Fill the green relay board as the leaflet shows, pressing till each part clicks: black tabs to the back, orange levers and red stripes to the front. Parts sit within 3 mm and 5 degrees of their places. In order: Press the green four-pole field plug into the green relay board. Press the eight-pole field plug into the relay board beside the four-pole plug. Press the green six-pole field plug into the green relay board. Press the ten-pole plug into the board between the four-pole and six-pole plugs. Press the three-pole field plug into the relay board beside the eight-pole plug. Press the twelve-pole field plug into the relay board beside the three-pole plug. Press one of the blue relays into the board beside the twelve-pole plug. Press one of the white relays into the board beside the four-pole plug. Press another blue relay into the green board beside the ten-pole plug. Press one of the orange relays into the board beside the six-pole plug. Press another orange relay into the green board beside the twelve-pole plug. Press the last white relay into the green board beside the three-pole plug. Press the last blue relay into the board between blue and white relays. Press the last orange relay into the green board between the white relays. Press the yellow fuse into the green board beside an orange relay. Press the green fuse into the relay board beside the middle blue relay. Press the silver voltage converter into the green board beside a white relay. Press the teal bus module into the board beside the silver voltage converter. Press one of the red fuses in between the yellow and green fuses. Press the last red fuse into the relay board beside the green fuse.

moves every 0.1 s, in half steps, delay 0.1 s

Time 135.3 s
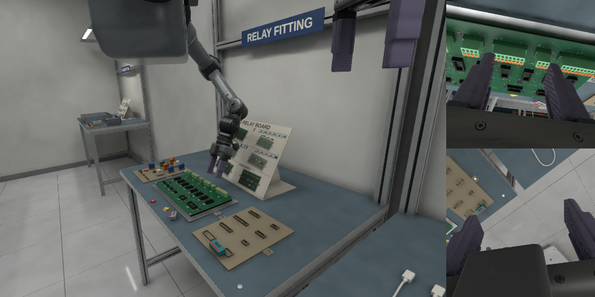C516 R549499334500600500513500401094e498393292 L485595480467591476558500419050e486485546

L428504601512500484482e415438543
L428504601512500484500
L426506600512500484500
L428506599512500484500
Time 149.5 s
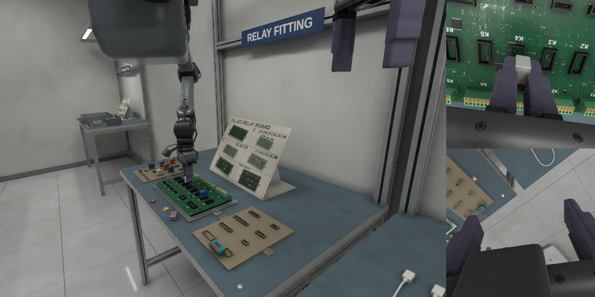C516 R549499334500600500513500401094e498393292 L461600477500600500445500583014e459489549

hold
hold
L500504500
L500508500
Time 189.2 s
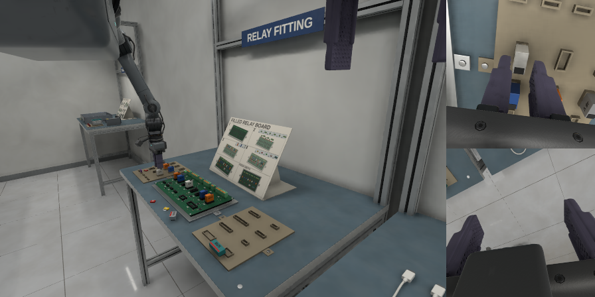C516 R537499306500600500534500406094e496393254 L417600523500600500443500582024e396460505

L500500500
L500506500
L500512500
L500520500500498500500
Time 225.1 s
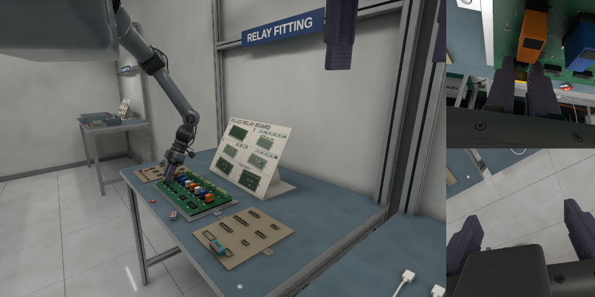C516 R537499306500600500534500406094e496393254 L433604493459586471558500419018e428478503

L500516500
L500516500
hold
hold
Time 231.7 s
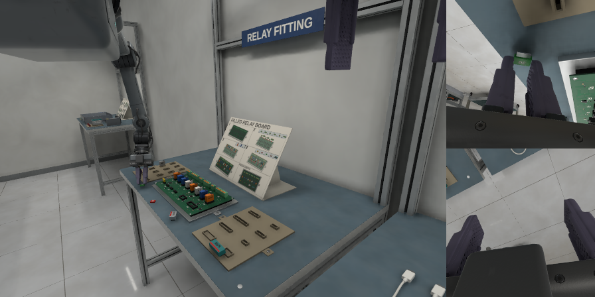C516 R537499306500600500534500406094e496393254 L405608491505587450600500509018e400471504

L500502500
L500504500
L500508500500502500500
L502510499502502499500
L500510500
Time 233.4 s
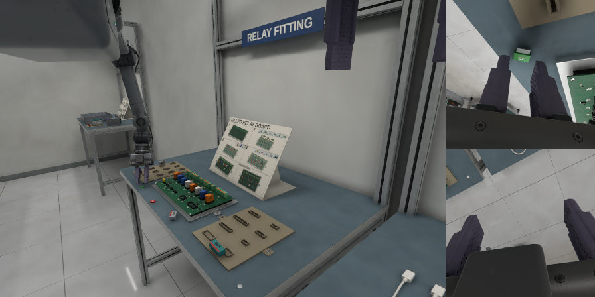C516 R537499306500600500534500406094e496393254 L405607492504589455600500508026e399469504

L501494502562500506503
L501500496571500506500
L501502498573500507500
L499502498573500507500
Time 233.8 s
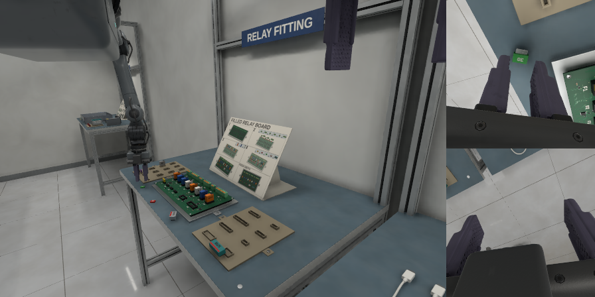C516 R537499306500600500534500406094e496393254 L405605493500600497600500508026e393461504

L501502496575500506500e537578491
L500502494577500506500
L500500494579500505500
L495500491580498507500
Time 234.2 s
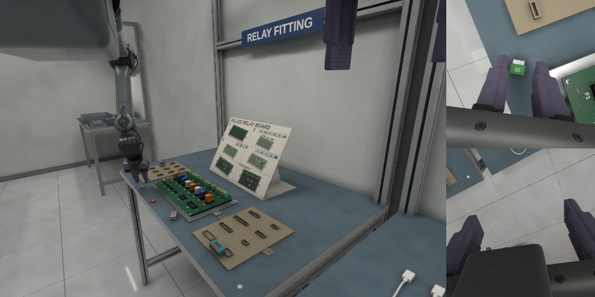C516 R537499306500600500534500406094e496393254 L406605493495586551600500509029e400476502

L499500490564500505500
L505500490543500504500
L504498499523500501500
hold
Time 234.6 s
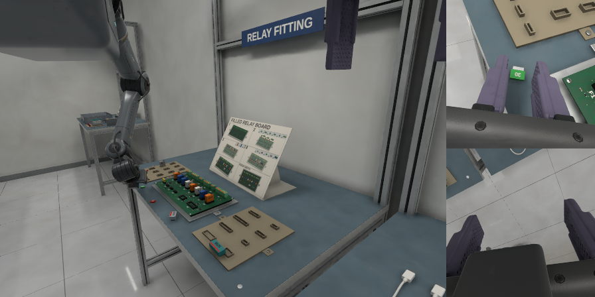C516 R538499306500600500534500406094e496393254 L406605491492553584600500510029e413500491

hold
hold
L499502498
hold
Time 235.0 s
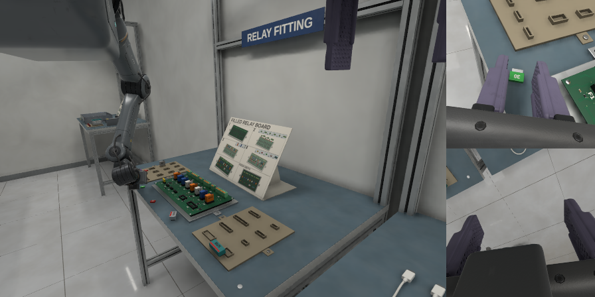C516 R537499306500600500534500406094e496393254 L406604491492550586600500509029e414501490

hold
L498502499
hold
hold
hold
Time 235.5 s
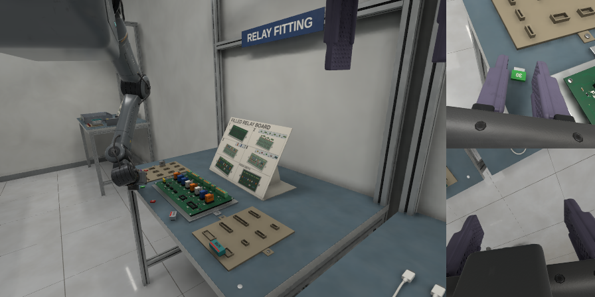C516 R537499306500600500534500406094e496393254 L405605490492550586600500509029e414502489

L501506502
L500512506500502500500
L499518509
L500520513500502500500
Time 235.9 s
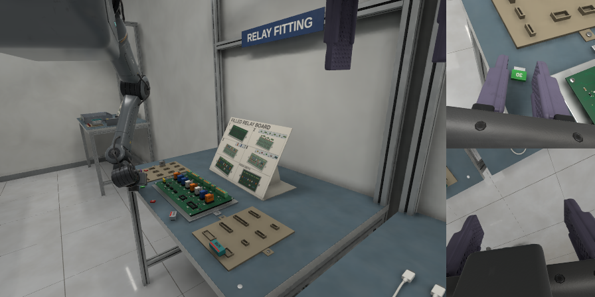C516 R537499306500600500534500406094e496393254 L405607491493550586600500509029e414502489

L499516509
L500510506500500500471
L501506502
hold
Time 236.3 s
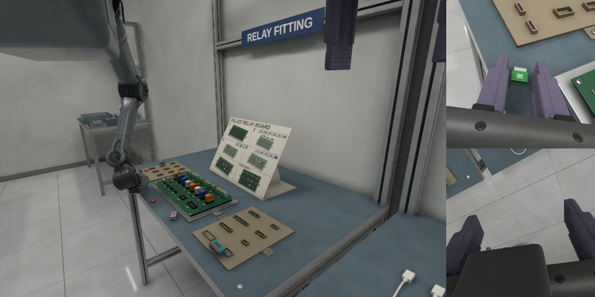C516 R537499306500600500534500406094e496393254 L405610493493550586600500508029e412504487

hold
hold
hold
L500498500
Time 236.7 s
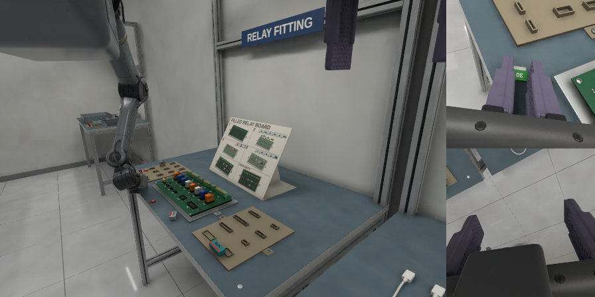C516 R537499306500600500534500406094e496393254 L405610493493550586600500508018e412504487

L501490502
L501482504499500496500
L510470512495494483500
L519462521490486467500
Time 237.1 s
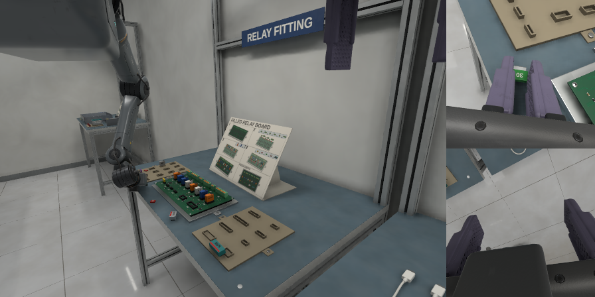C516 R537499306500600500534500406094e496393254 L405607493494551586600497509018e413502489

L529464533485478452500
L536470537481474439500
L538476535479470437500
L537482526478470440500
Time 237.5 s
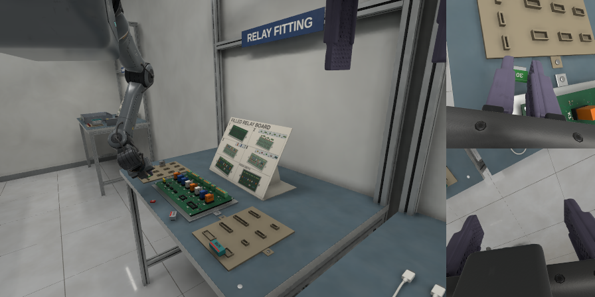C516 R537499306500600500534500406094e496393254 L412599500502563578588462528018e417490497

L532488517479470446500e450464515
L533494511479472450500e433470506
L529496506480472454500e439472504
L527496500479474458500e457474503
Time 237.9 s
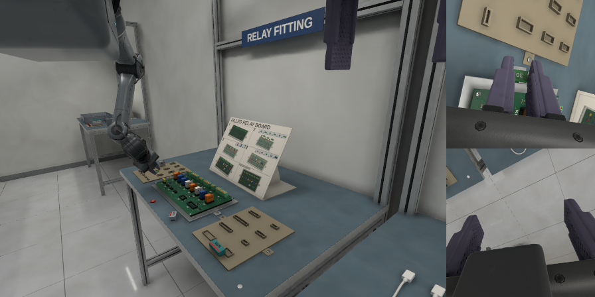C516 R537499306500600500534500406094e496393254 L420597504512572569557438554018e406481501

L527496492478474461500
L527496486476472463500
L527498477474470464500
L526498469472468463500
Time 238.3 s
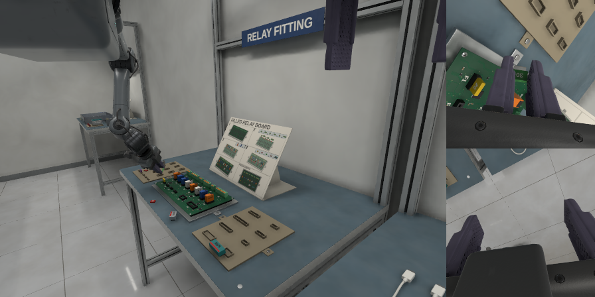C516 R537499306500600500534500406094e496393254 L426596502521578559523437574018e400476502

L527498458467464462500
L530502449465460460500
L533506436461454460500
L532512426457452461500
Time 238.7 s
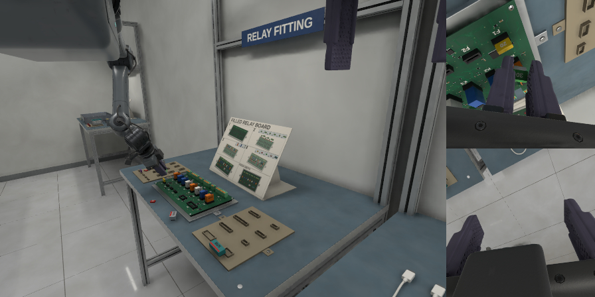C516 R537499306500600500534500406094e496393254 L432596492530584546482458589018e398473502

L531518424457454463500
L528522429461458468500e514532492
L520520450473470479500
L513516473484484488500
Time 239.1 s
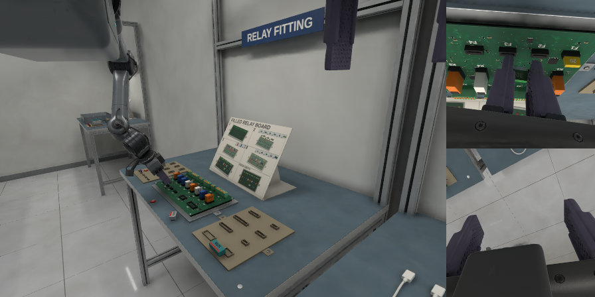C516 R537499306500600500534500406094e496393254 L439600476539586531446494584018e399479501

hold
L499502498
L500500500500500500500
hold
hold
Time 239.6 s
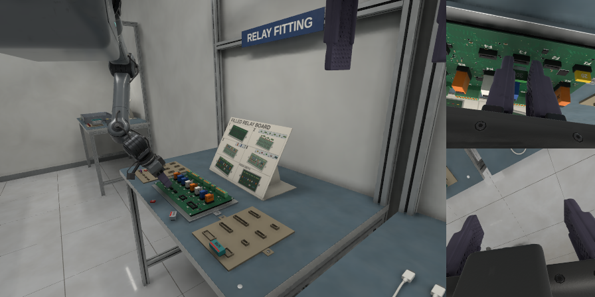C516 R537499306500600500534500406094e496393254 L440602473541587529442500582018e400481500

L501506502
L501512502501500502500
L502516499
L501518498
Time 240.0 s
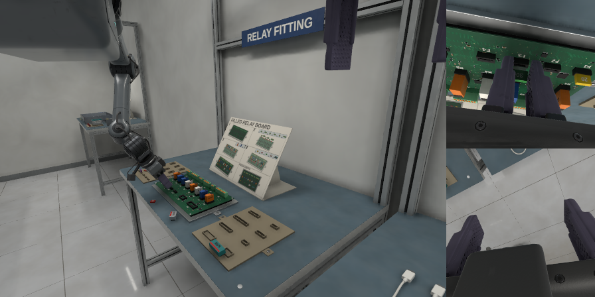C516 R537499306500600500534500406094e496393254 L440604474540587529442499582018e400482500

L499516498
L499516498
L499514498
hold
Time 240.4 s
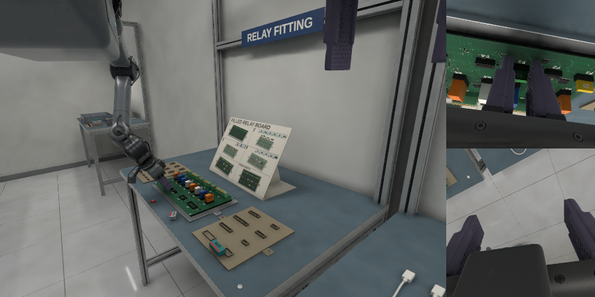C516 R537499306500600500534500406094e496393254 L440605474541586530442499581018e401484499

L499504498
L499500498
L499498498
hold
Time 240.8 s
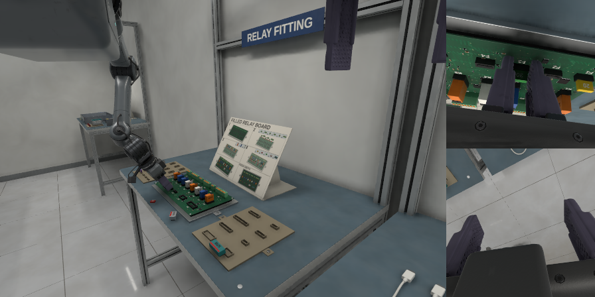C516 R537499306500600500534500406094e496393254 L440605474540587529442499581018e401484499

hold
L499498498500500500510
hold
hold
hold
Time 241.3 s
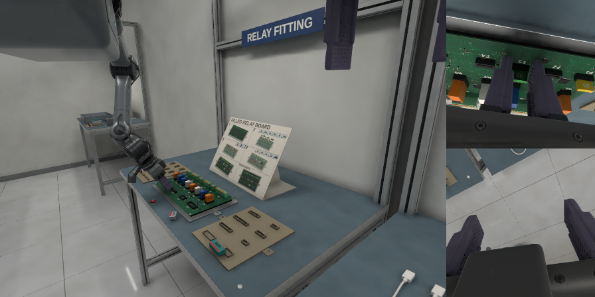C516 R537499306500600500534500406094e496393254 L440605473540587529442499581027e401484499

hold
hold
L498496501
L495488497
L494476487499504502500
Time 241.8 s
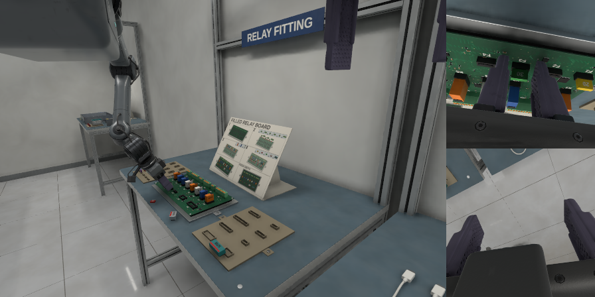C516 R537499306500600500534500406094e496393254 L440604473540587529442499581028e401483499

L498466471498508507500
L508472445497516518509
L522486414494526529500
L532498400491532532513e539512503
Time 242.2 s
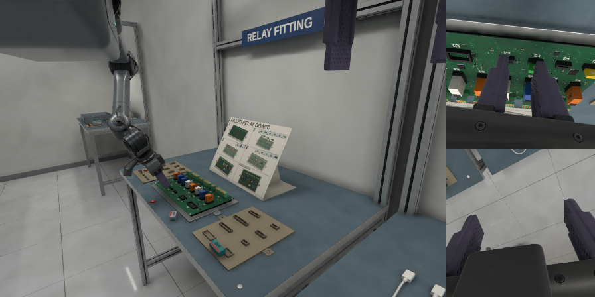C516 R537499306500600500534500406094e496393254 L440598464533591524450495587028e400480501

L532506407490532528500e548522500
L529512416490530528500
L526518415490530528500
L528522414487532527500
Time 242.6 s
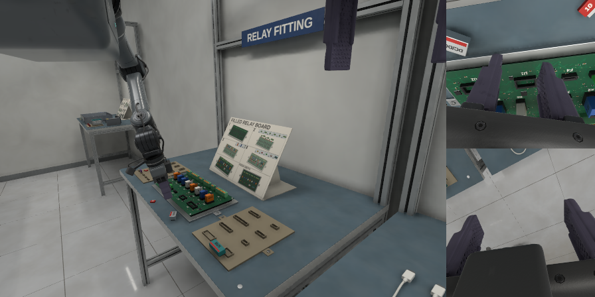C516 R537499306500600500534500406094e496393254 L447600443517598511474494596041e409485500

L526524419487530525500
L519520440490522522500
L513514460494514514500e550534472
L507508481498508507500
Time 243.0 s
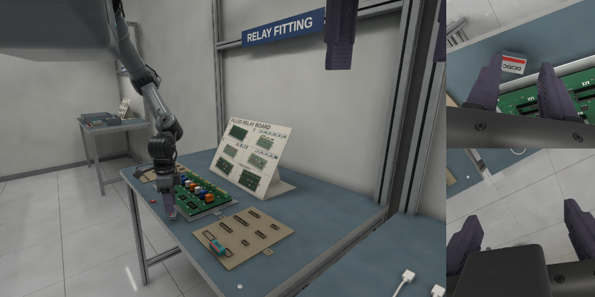C516 R538499306500600500534500406094e496393254 L452604428502600501494499600041e422497493

L500504494499502502500
hold
hold
L500506500
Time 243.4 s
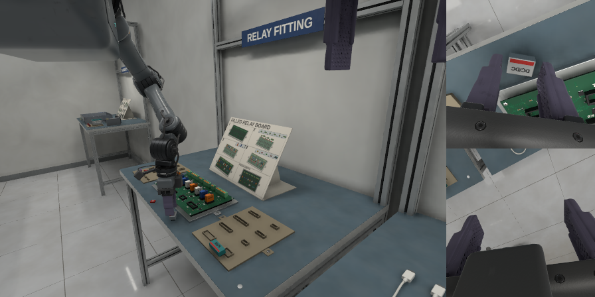C516 R537499306500600500534500406094e496393254 L453605426500600500496500600041e426499491

L500514500
L500522500
L500524500
L500520500
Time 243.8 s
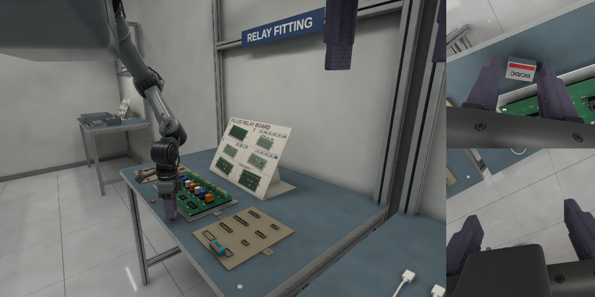C516 R537499306500600500534500406094e496393254 L453609427500600500496500600041e426500490

L499512502500500500460
L501504502
hold
hold
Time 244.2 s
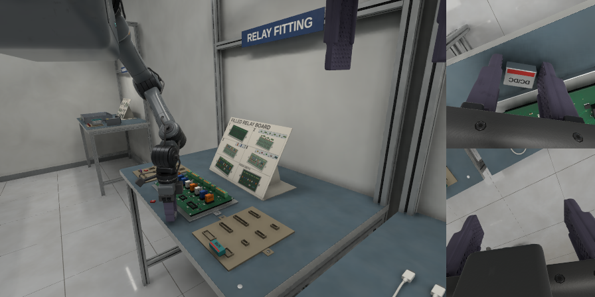C516 R537499306500600500534500406094e496393254 L453611427500600500496500600041e426501490

L500500500
hold
hold
L500492500
L501482504500498500500
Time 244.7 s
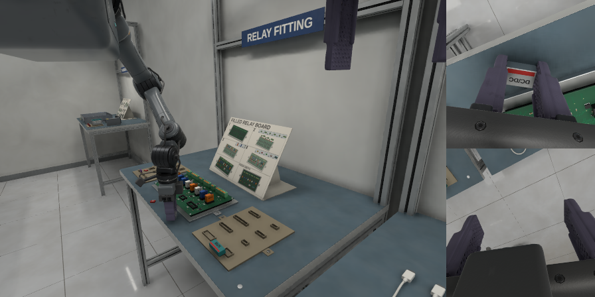C516 R537499306500600500534500406094e496393254 L453611427500600500496500600031e426501490

L503468518500488500500
L505456538500476500500
L509458564500460500500
L514468586500448500500
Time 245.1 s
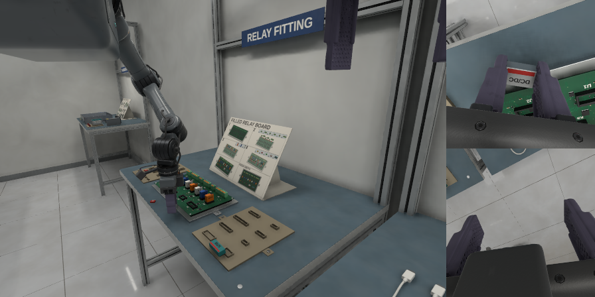C516 R537499306500600500534500406094e496393254 L453604431500600500487500599031e423497493

L515484590500446500500e471452530
L512500580500450500500e479462521
L508510554500464500500
L504512528500482500500
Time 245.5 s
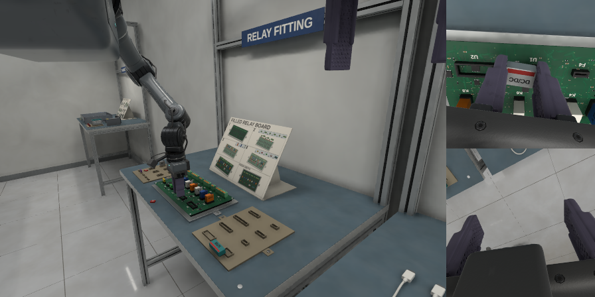C516 R537499306500600500534500406094e496393254 L456600450500600500449500586031e417487499

L503508510500494500500
hold
L500500500
hold
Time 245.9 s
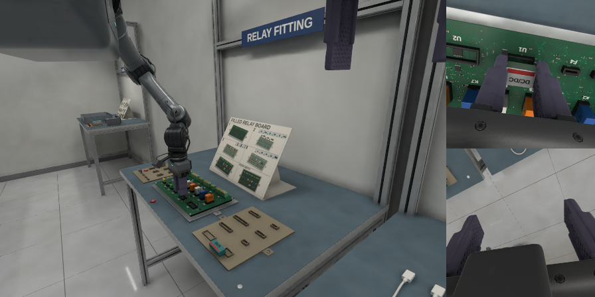C516 R537499306500600500534500406094e496393254 L457602453500600500442500582031e416486500

hold
L500504500
L500508500
L499512498
L499514498
L500514500
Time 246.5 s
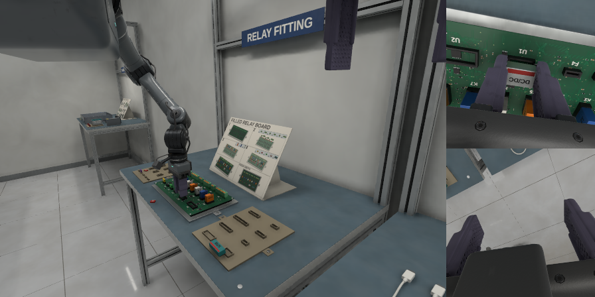C516 R537499306500600500534500406094e496393254 L457603453500600500442500582031e416487499

L498516501
L498516501
L498518501
hold
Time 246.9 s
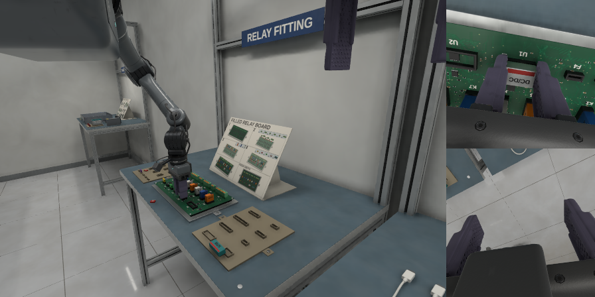C516 R537499306500600500534500406094e496393254 L457605453501600500442500582031e416488499

hold
L500506500
L500500500
L500498500
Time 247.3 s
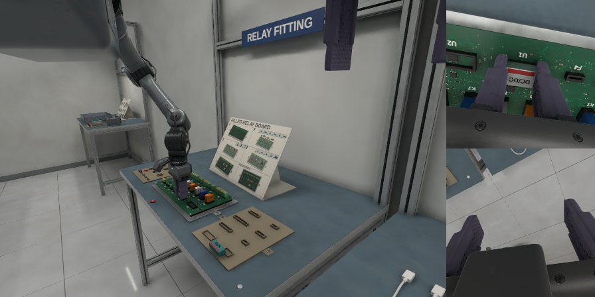C516 R537499306500600500534500406094e496393254 L457605453500600500442500582031e416489499

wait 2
L500498500500498500510
L500498500500498500509
L500498500500500500500
hold
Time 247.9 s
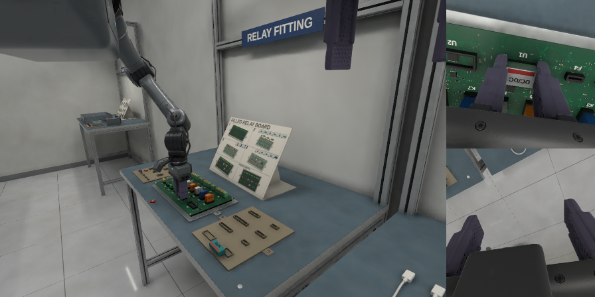C516 R537499306500600500534500406094e496393254 L457605453500600500442500581038e416488499

L500496500
L500486500
L501474498500502500500
L504462493500506500500
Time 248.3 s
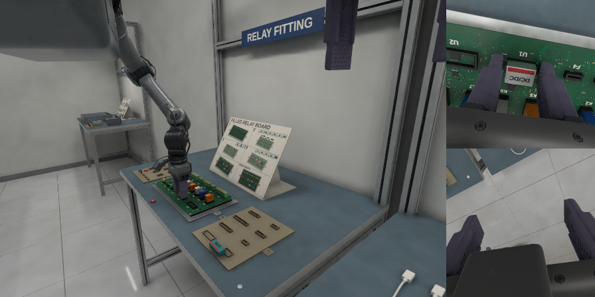C516 R537499306500600500534500406094e496393254 L457604453500600500442500582040e416488499

L513460473500518500500
L525470446502534499500
L541484421502550499495e564540476
L548494404502562499500e585552462
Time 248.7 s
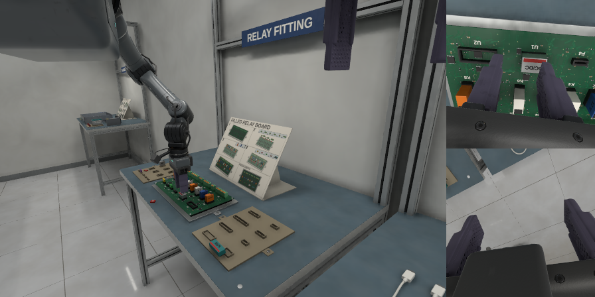C516 R537499306500600500534500406094e496393254 L460596447501600500455500589040e419488499

L553500398504566499492e595558448
L552506394504568499500e600556436
L552508394504568499494e599550426
L552510396504568499500e596540418
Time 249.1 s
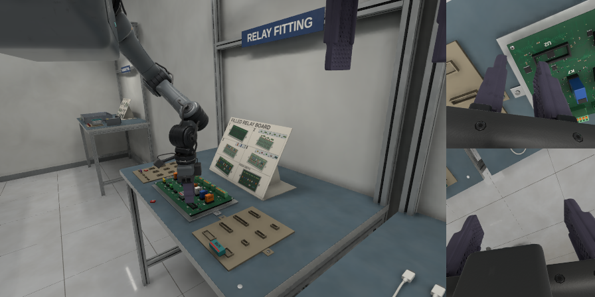C516 R537499306500600500534500406094e496393254 L471596425502600502503498600032e439500488

L552512396504568499500e592532411
L552514396504568501500e589524406
L549518399504564501500e581516402
L548520404504562499500e571508403
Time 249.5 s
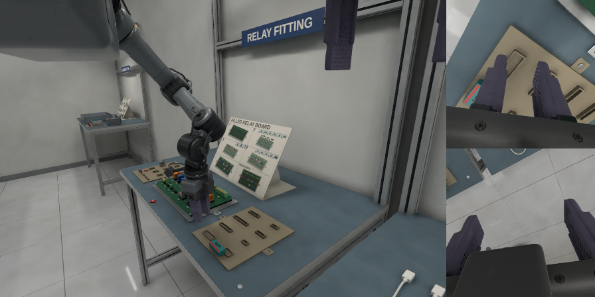C516 R537499306500600500534500406094e496393254 L483598401504600503554495584031e460507468

L539518421502552499500
L527512446502536499500
L514508471502520499500
L505504488
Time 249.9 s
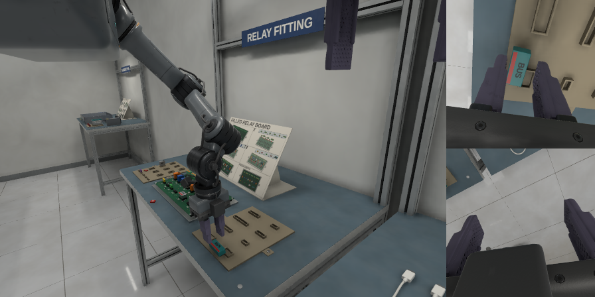C516 R538499306500600500534500406094e496393254 L491602384506600504582493557031e472508451

hold
hold
hold
hold
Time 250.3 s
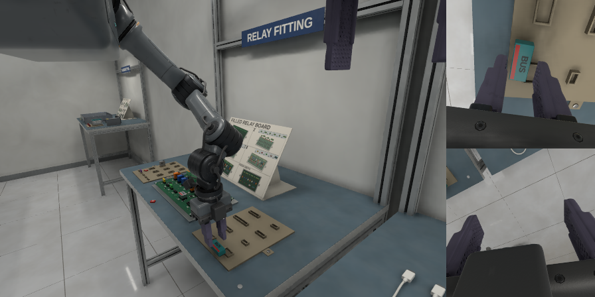C516 R537499306500600500534500406094e496393254 L492603382506600504583493555031e473508449

hold
L501498502
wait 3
L502504499
L502508499501500502500
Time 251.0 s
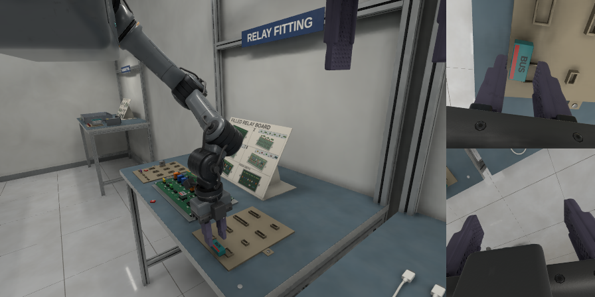C516 R537499306500600500534500406094e496393254 L492603383506600504583493555031e473508449

L502512499
L502518499499500502500
L500522500
L500520500
